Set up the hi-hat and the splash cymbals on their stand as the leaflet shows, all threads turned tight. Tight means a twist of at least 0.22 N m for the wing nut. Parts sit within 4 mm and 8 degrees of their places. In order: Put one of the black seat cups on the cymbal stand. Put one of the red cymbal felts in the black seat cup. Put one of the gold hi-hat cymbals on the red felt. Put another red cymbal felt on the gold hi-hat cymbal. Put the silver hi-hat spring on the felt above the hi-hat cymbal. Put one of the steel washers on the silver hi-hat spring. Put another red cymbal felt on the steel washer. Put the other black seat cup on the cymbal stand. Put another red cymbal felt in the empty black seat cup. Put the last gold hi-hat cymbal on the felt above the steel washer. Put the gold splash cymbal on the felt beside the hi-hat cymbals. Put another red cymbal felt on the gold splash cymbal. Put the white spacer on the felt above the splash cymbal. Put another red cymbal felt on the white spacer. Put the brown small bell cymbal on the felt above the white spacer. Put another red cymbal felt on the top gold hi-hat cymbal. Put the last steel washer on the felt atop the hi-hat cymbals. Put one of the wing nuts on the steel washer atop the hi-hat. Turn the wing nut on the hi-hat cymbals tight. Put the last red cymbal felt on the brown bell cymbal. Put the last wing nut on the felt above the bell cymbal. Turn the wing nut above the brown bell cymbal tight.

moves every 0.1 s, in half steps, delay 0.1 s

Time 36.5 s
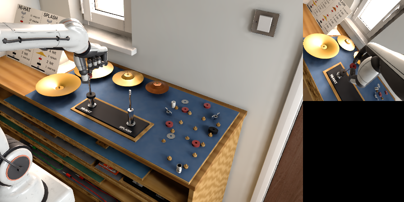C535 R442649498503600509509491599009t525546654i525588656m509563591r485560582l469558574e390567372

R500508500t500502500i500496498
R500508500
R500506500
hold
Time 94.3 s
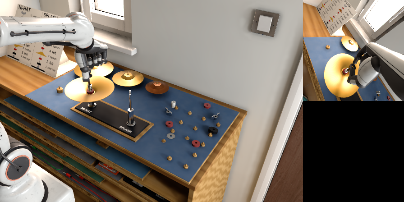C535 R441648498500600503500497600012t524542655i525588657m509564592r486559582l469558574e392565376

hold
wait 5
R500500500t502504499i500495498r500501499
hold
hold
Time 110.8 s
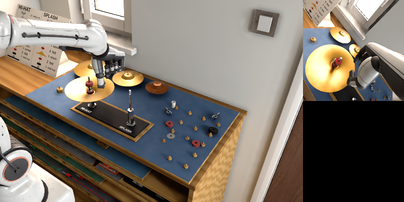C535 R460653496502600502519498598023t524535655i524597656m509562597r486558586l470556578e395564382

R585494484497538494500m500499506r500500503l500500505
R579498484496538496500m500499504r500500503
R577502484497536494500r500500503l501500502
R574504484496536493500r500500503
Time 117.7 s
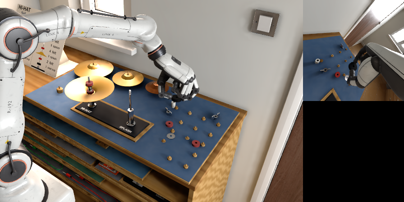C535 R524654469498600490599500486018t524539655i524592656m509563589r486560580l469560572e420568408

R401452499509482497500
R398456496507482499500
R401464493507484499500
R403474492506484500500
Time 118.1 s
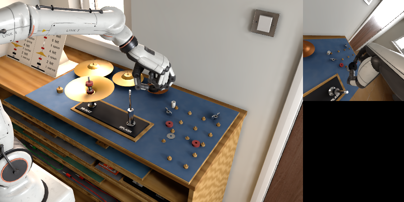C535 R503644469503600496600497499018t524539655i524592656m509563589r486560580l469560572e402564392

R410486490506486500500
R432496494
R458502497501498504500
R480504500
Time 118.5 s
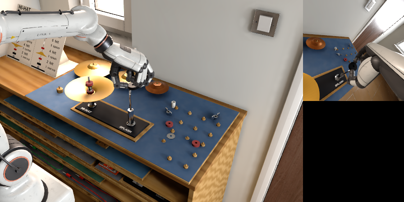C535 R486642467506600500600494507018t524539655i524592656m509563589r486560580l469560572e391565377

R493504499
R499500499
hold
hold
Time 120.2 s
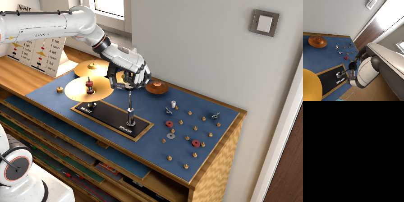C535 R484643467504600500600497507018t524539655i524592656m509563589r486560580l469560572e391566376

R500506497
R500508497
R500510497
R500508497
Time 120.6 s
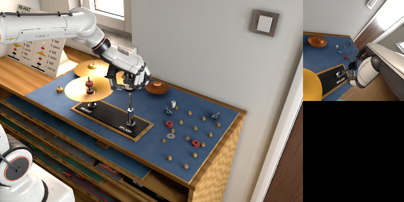C535 R484644467503600500600497507018t524539655i524592656m509563589r486560580l469560572e391566376

R500508500
R500508500
R500508500
hold
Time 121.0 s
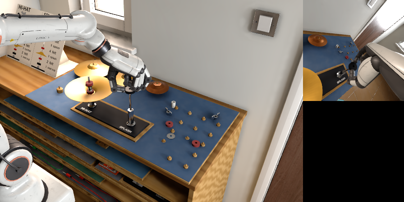C535 R484646467503600500600497507018t524539655i524592656m509563589r486560580l469560572e391566376

R501502499
hold
hold
R499524499
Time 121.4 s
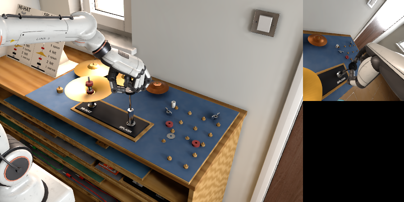C535 R485647467504600500600497507018t524539655i524592656m509563589r486560580l469560572e391566376

R499552499
R500572500
R500574500
R499562499
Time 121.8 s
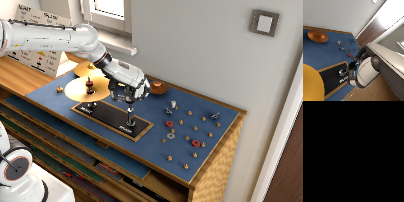C535 R484659467503600500600497507018t524539655i524592656m509563589r486560580l469560572e392565378

R499544499
R499520499
hold
hold
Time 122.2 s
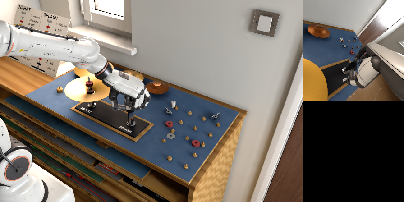C535 R484667467504600500600496507018t524539655i524592657m509563589r486560580l469560572e394565381

Rt500504498i501496498r500501499
R501498499t500501500i500498500
R501496499t500499500i500501500r500499500
R501492496500498500500t500499500r500499500
R517482480500494500500t500498500i500502500
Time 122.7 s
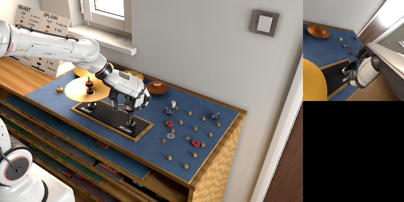C535 R484666467504600500600496507019t524538655i524593657m509563589r486560580l469560572e394565381

R534472464500488500500t500497500i500502500
R551464461500478500500t499496501i499505500m500499504r500499502l500499502
R563462467500468500500t499498500m500499505l501498503
R565470481501466499500t500499500m500499508r500498508l500499504
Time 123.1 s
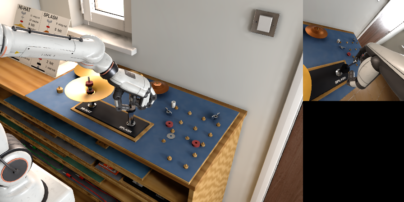C535 R491661461503600500599497517023t524535655i524596657m509563590r486559580l469559572e390565379

R565480492501466499500m500500509l502496505
R564496505500466497500m500500508l501498507
R562510515500466497500m500500507r500500503l500500505
R555526522501466499500r500500503l500500505
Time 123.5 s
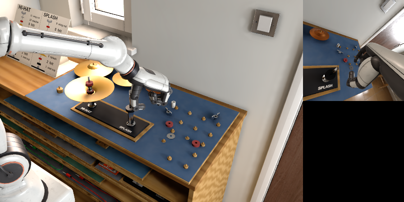C535 R505657459503600501590497543025t524534655i523599657m509562601r486557588l470555579e393564385

R551536529501464499500m500500503r500500503
R545548532501464499500r500500503l501500502
R536558532501462499500r500500503l501500501
R531566529503464500500
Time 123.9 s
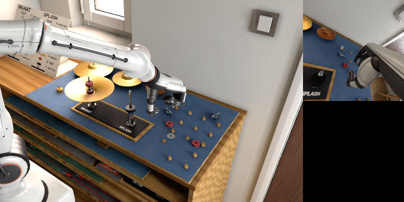C535 R516664465502600501576498565025t524534655i523599657m509562605r486557591l469556584e408564394

R524570527503468500500
R515566521503474500500
R505550514503486500500
R499532507
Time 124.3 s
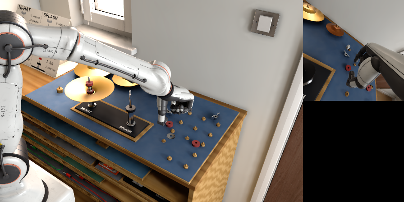C535 R523678470502600502558498582025t524534655i523599657m509562605r486557593l470556584e423567400

R496516504
R496506501
hold
hold
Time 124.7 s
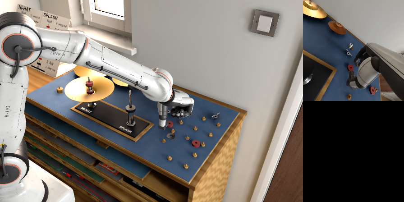C535 R523683471502600503556497583025t524534655i523599657m509562605r486557593l470556584e426568402

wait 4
R497498500
hold
hold
R499500499t500502500i500499500
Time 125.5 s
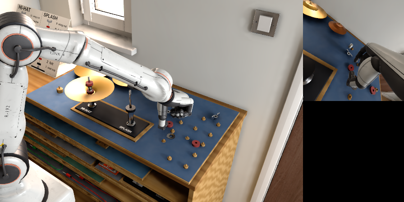C535 R522683471502600503556497583025t524534655i523599657m509562605r486557593l470556584e426568402

R499506499t500503499i500498499
R500514500t500506498i501495498m500500498r500500498l500500499
R500522503t500501499i500499499m500499500r500500501l500500501
R499524501t500504499i500496499m500500498r500500498l500500499
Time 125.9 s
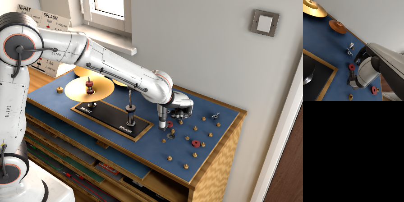C535 R523685471502600503556497583020t524538654i524596655m509562604r486557593l470556584e427568402

R499514499t500499501i500500501m500500501r500500501l500500501
Rt500501500i500498500l500500499
Rt500499501i500501501l500500501
Rm500500501
Rt500502501i500498501
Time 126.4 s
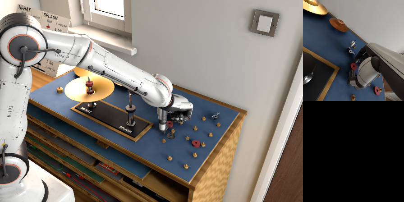C535 R523688472502600503556497583019t524538654i524595656m509562605r486557593l469556585e428569403

R500500500t500505500i500495500
R500502500
Ri501495500
Ri501495500
R496496499
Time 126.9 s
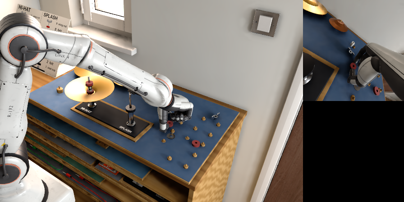C535 R523688472502600503556497583012t524543654i524591656m509562605r486557593l469556585e429569403

R494486497t500497500i500499500
R487462498500496500500t501500499i500499499m500500499r500500499l501500499
R476440498500494500500t501502499i500498499m500499495r500500496l501501496
R460426500500488500500t501504499i501496498
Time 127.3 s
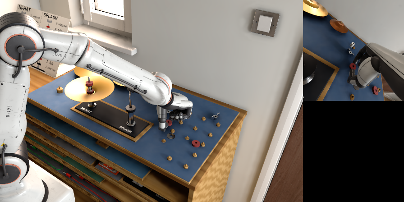C535 R521685472502600503555497583013t524541654i525589657m509562605r486557593l469556585e426568402

R452418502499482501500i500496499m500500495r500500496l501501496
R449416505499480501500t500503500m500500495r500500496l501501497
R448414509499478501500r500500496l500501497
R446416511500476503500t500504499m500500496r500501496l500500497
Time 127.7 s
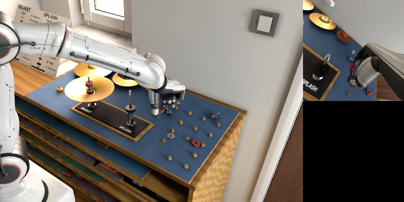C535 R512668472502600503546496589010t525543654i525587656m509561599r486557588l470557580e414565397

R445420509500478503500i500497499m500500496r500501496l500501497
R439424504500478503500m500501496l500501497
R432428499500478503500r499501497l500501497
R432446488500480503500i500496499m500502498r499502498
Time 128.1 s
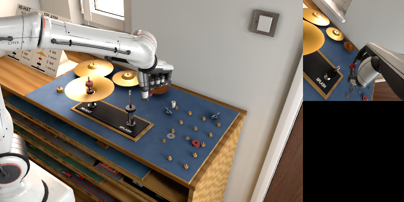C535 R500650474502600503530496595009t524544654i525587656m509561593r486558584l470558576e404564392

R437468478500486503500
R451486475500492503500
R469498480
R485504487
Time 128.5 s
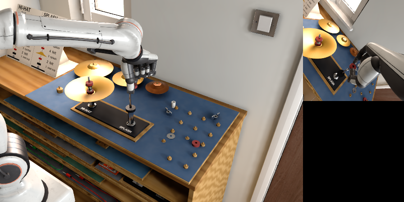C535 R487642470502600504520496598010t524544654i525587656m509563591r486559582l469558574e394564386

R493502493
hold
hold
hold
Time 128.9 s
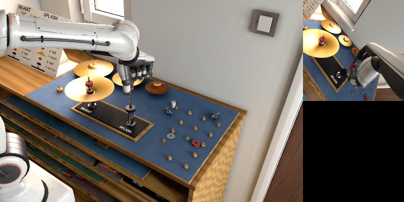C535 R485643468501600503520496598010t524544654i525586656m509563591r486560582l469558574e392564386

hold
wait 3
R500502500
R501504499
R501508499
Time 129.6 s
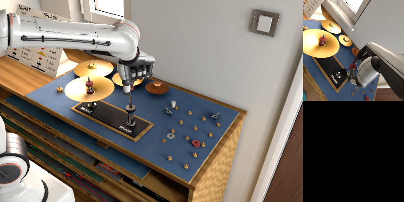C535 R485643468501600503520497598010t524544654i525586656m509563591r486560582l469558574e392564386

R501508499
R501508499
R500508500
R500508500
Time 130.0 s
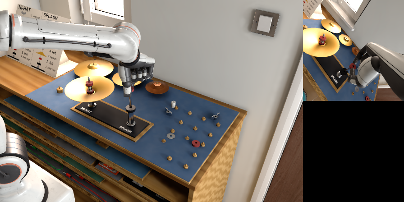C535 R485645468501600503520497598010t524544654i525586656m509563591r486560582l469558574e393564386

R500508500
R499506499
hold
hold
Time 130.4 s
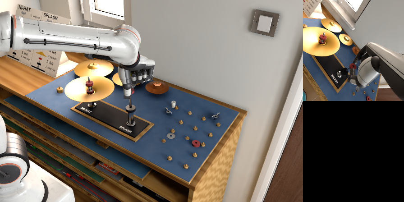C535 R485647468501600503520497598010t524544654i525586656m509563591r486560582l469558574e393564386

hold
R501522499
R501548499
R501564499
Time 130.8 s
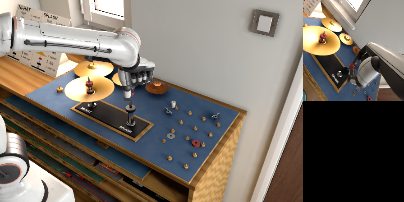C535 R485650468501600503520497598010t524544654i525586656m509563591r486560582l469558574e393564386

R501564499
R499552499500500500500
R499536499
R500518500
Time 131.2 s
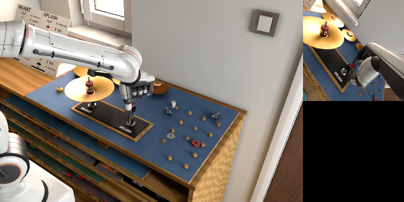C535 R485663468500600503520497598010t524544654i525586656m509563591r486560582l469558574e397564388

hold
hold
hold
hold
R500498497t500502499i500498499
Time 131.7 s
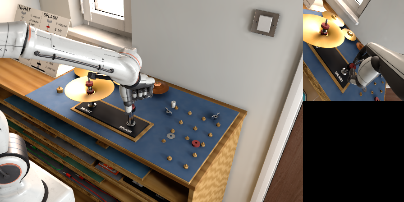C535 R485664468500600503520497598010t524544654i525586656m509563591r486560582l469558574e398564389

R500496497t500501500i500499500
Rt500499500i500501500
R500490500t500498500i500501500
R501468499t500497500i500502500
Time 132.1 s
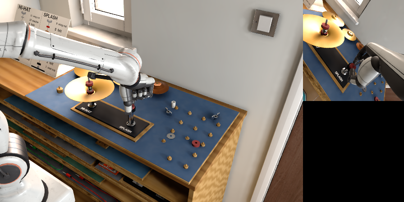C535 R485664468500600503520497598011t524543654i525588657m509563591r486560582l469558574e398564389

R501442496t500497500i500503499
R500424497t499495500i499507499m500499505r500499503l500499502
R496420501t500497500i499506500m500499508
R481428518m500500509r500498509l501498508
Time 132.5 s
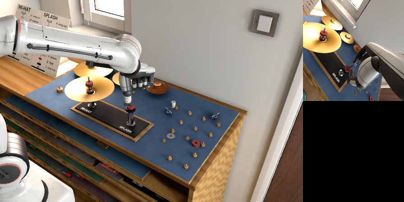C535 R485651468501600503520497598017t524539654i524593656m509563594r486559583l469558575e394564387

R466448536m500500508r500499507l501498506
R460464545m500500506r500499506l500500504
R467480541r500500503l500500502
R480490525r500500503l500500503
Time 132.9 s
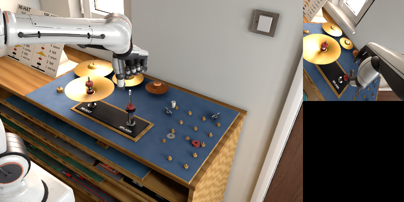C535 R478640475501600503520497598019t524538654i524595657m509562604r486557591l469556581e391565384

Rm500500501l501500502
Rl501500502
Rl501499501
hold
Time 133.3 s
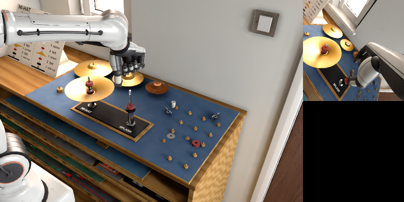C535 R477640477501600503520497598019t524538654i524595657m509562605r486557594l470556584e391565383

hold
R501500499
hold
hold
R500500500
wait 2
Rt500499502i500502503m500500502
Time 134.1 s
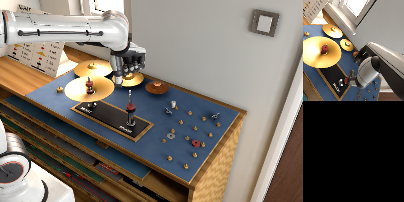C535 R477640477500600503520497598019t524538654i524595657m509562605r486557594l470555585e391565383

Rt500492510i499512513m499497513r500500504l500500502
Rt500475521i498531521m498514545r499503537l502497520
Rt501458520i504543517m497555566r496538571l498513554
Rt499461511i503536506m498585555r495577572l491556566
Rt497471501i506519499m499572527r497578542l487585543
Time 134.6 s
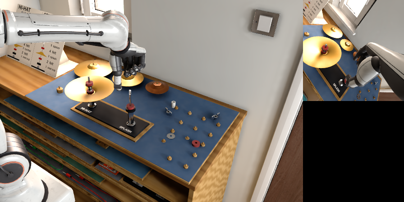C535 R477640477500600503520497598066t524514675i523628678m507575651r485560633l472552609e391565383

Ri504508498m500538504r501551509l492571510
Rt498493498m500512499r501525498l497541491
Rm500504500r500514498l501517492
hold
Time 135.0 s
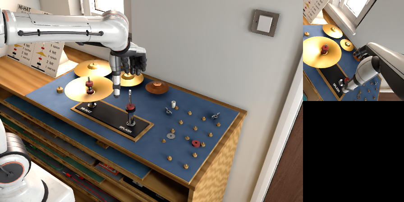C535 R477640477500600503519497598136t522486676i529648677m506647678r483641674l460638650e391565383

hold
hold
hold
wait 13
R486496511499494499500t500508502i500493502m500498500r500498500l499497502
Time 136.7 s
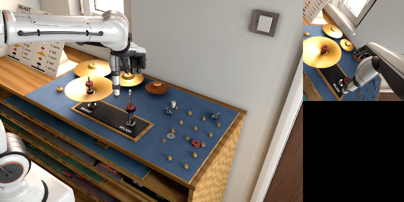C535 R477640477500600503520497598136t521484675i530648677m506649678r482649673l461644647e391565383

R469492528496488496500t500514502i500487502m500492500r500493500l500493504
R453490540492478491500t500517501i500484501m500488500r500489500l500489505
R446490547489468489500t500513500i500489500m500488500r500489500l500490504
R443492550489464489500t500510500i500491500m500488500r500489500l500493503
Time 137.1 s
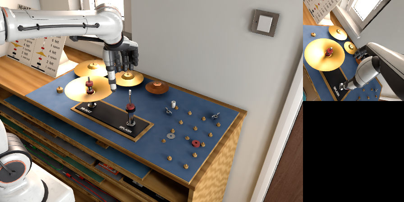C535 R470638484505600498507501600115t521500677i530633678m506639678r482641673l461635652e392565383

R441494552490462487500t500512500i500489500m500488500r500488500l500493503
R446496547490460487500t500515500i500489500m500488500r500488500l500489502
R447498543489460489500t500512500i500490500m500488500r500488500l500486501
R450500543490460487500t500510500i500489500m500488500r500488500l500489500
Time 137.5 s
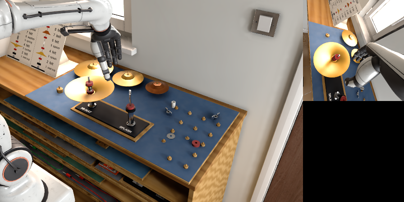C535 R458637494517598492479511597087t521515677i529620678m506625678r482626673l461622656e397564385

R451502542492462489500t500509500i500489500m500488500r500488500l500490499
R453504540492462489500t500509500i500488500m500488500r500488500l500489500
R453506540492462489500t500508500i500488500m500488500r500488500l500488500
R453506538492462489500t500509500i500487500m500488500r500488500l500488500
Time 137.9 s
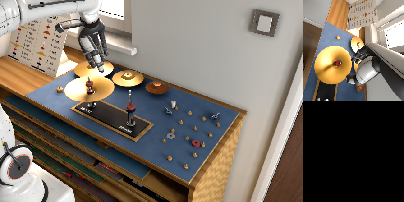C535 R448638504530595492453522585061t521526677i529607678m506609678r482611673l461608655e401564391

R456506538492460489500t500509500i500487500m500488500r500488500l500488500
R457508536492460489500t500510500i500492500m500487500r500488500l500495500
R459510535492460489500t500510500i500493500m500489500r500489500l500495500
R459512535493462490500t500509500m500494500r500494500
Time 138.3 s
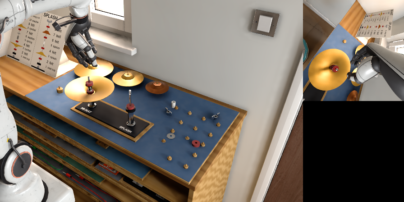C535 R438640512541591496432534565035t521537677i529593678m506594678r482596673l461596655e404564399

R460512533493462490500t500504500m500497500r500496500
R460514533493460490500t500501499i500498499
R460516533493460490500t500501500i500499500
R461518532494460489500
